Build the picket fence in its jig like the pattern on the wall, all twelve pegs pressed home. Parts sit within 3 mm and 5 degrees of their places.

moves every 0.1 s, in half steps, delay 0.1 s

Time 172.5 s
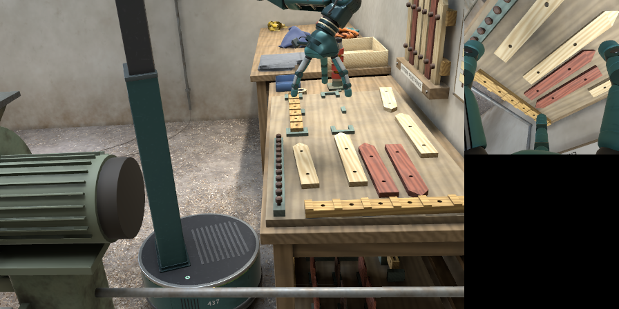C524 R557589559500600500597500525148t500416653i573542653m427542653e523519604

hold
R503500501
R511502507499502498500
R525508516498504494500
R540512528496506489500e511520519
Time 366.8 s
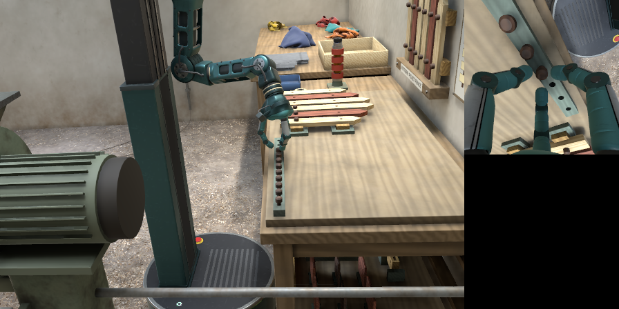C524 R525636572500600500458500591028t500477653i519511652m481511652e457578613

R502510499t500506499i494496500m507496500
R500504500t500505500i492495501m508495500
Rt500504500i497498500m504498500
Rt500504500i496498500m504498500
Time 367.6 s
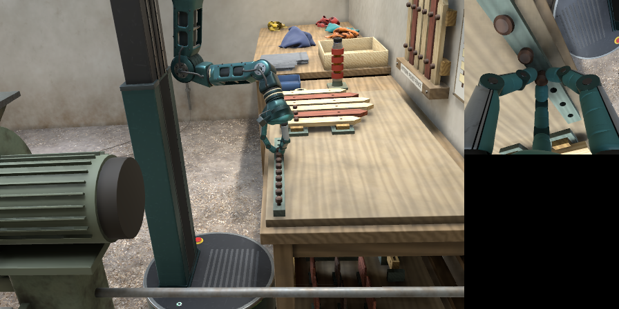C524 R525639572500600499458501591012t500485652i513507652m488507652e457578613

R500476500t500525483i467481472m533481472
R501452504t500527482i465480470m535480469
R506438521500498500500t500528481i464479467m536479467
R510436545t500529480i463479466m537479466
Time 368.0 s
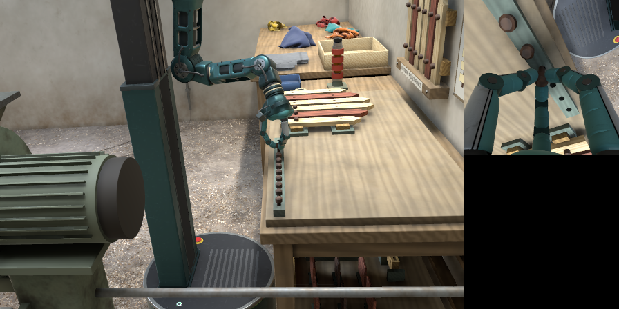C524 R525634572500600499458501591011t500486651i512507652m489507652e457578613

R518450578500496500500
R526468605501494502500
R531484619503494501500
R530492621502496499500
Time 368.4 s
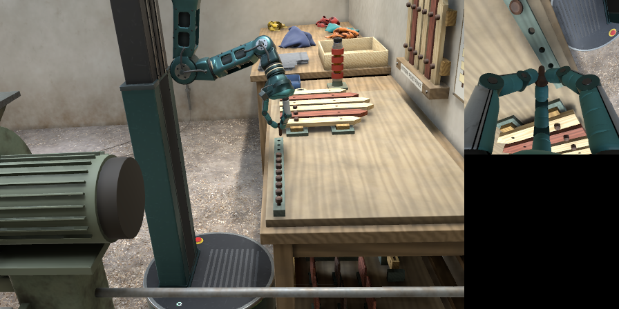C524 R529623587500600499455501589010t500486651i512507651m489507652e456578608

R530498621502496499500
R531500623503494501500
R531502623503494501500
R531502623503494501500
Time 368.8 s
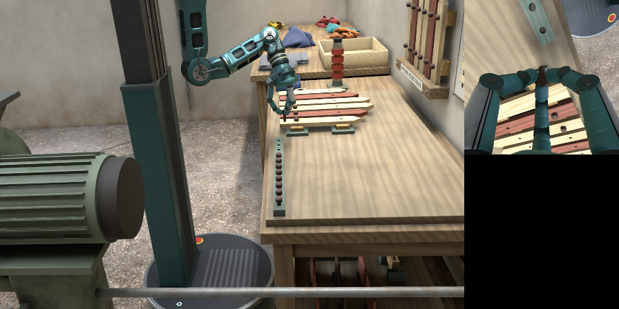C524 R535622614501600499452501588010t500486651i512507651m489507652e467580605

R531502623501494502500
R531500623
R531500623502496499500
R530500621502494499500
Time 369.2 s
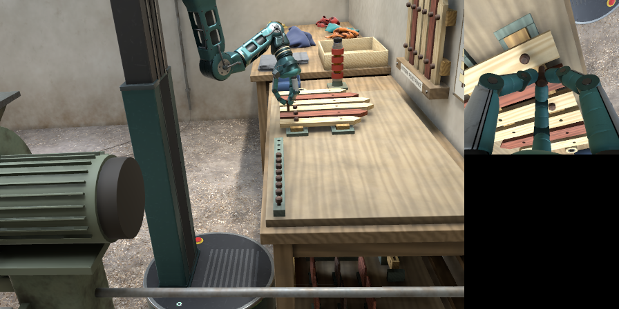C524 R541622640500600498449501586010t500486651i512507651m489507652e482579615

R530500621503494501500
R529502619503494501500
R527504614502494499500
R526506604502496499500
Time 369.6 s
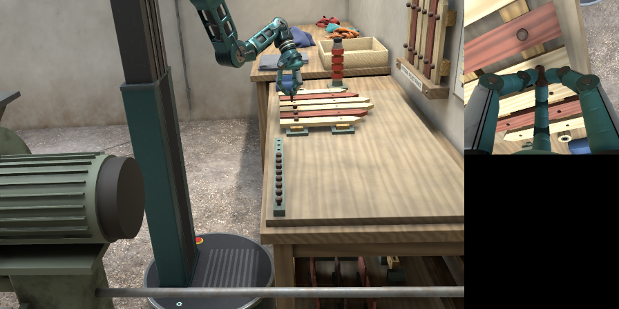C524 R547622666500600499445501584010t500486651i512507651m489507652e494573633

R518512577502496499500
R510516550
R504512522i463479466m537479465
R502504506
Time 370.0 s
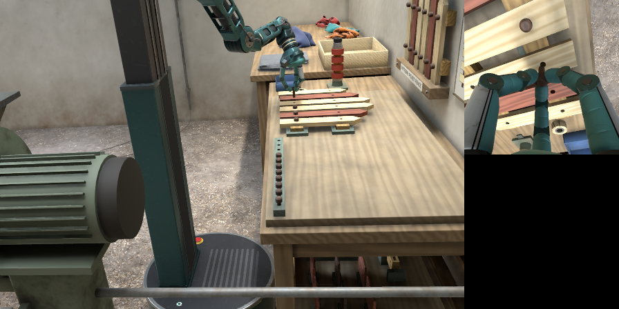C524 R551625684500600499443501582010t500486651i512507651m489507652e501565646

hold
hold
R499516498501500502500
R499530498
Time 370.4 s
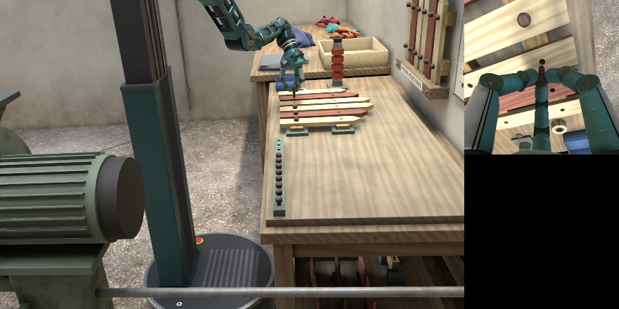C524 R551625685501600500443501582010t500486651i512507651m489507651e501564647

R499532498
R500528500
R500526500
R502522499
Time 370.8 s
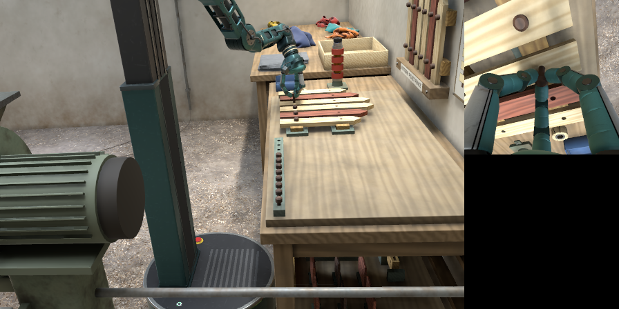C524 R551632684500600500443500582010t500486651i512507651m489507651e502564647

R499518498
R499516498t500522486i470484476m530484476
Rt500508496i488494494m512494494
R499504498t500499500i500500501m500500501
